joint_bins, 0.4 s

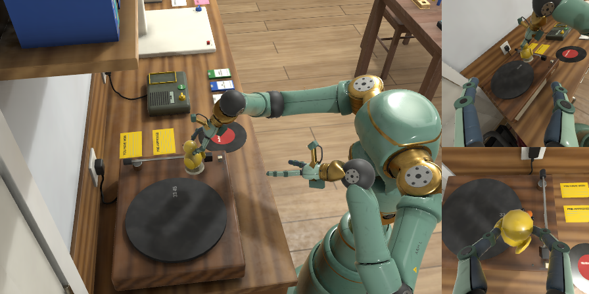R joints 72 24 -42 92 38 -99 127, 539 -110 231, 61 3 -79, 4 -100 0, 34, tips 0 -23 96, 0 22 97. L joints 64 55 -22 143 -110 76 -78, 356 99 342, 73 -57 -38, -69 -61 -39, 83, tips 0 50 96, 0 -49 97. Torso joints 398. Camera 581 717 1053, -10 -70 -71, -99 14 0

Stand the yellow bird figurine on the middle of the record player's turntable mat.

148 82 113 59 127 165 96 59 128 128 128 128 128 128 128 128 128 128 128 128 128 255 128 128 128 128 128 128 128
